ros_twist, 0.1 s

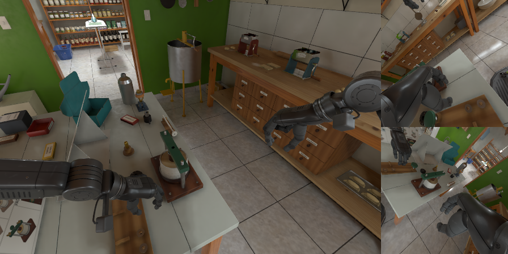R 419 -300 314, 1 0 -100, 71 70 1, 29, tips 15 25 125, 24 69 126, 6 69 125, -10 40 66, -21 39 59. L 355 92 149, 1 0 -100, -39 92 0, 36, tips 15 -21 124, 23 -72 126, 6 -72 125, -10 -40 66, -21 -39 59. Base. Camera 80 -10 665, 78 -8 -62, -10 -99 0

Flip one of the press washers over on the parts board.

right_twist: {linear: {x: -0.004, y: 0.007, z: 0.003}, angular: {x: 0.00, y: 0.00, z: 0.00}}
right_gripper: {position: 0.029}
right_thumb: {thumb_x: 0.000, thumb_y: 0.000, thumb_z: 0.000}
right_index: {index_x: 0.000, index_y: 0.000, index_z: 0.000}
right_middle: {middle_x: 0.000, middle_y: 0.000, middle_z: 0.000}
right_ring: {ring_x: 0.000, ring_y: 0.000, ring_z: 0.000}
right_little: {little_x: 0.000, little_y: 0.000, little_z: 0.000}
left_twist: {linear: {x: -0.151, y: 0.051, z: -0.198}, angular: {x: 0.00, y: 0.00, z: 0.00}}
left_gripper: {position: 0.036}
left_thumb: {thumb_x: 0.000, thumb_y: 0.000, thumb_z: 0.000}
left_index: {index_x: 0.000, index_y: 0.000, index_z: 0.000}
left_middle: {middle_x: 0.000, middle_y: 0.000, middle_z: 0.000}
left_ring: {ring_x: 0.000, ring_y: 0.000, ring_z: 0.000}
left_little: {little_x: 0.000, little_y: 0.000, little_z: 0.000}
cmd_vel: {linear: {x: 0.000, y: 0.000}, angular: {z: 0.00}}
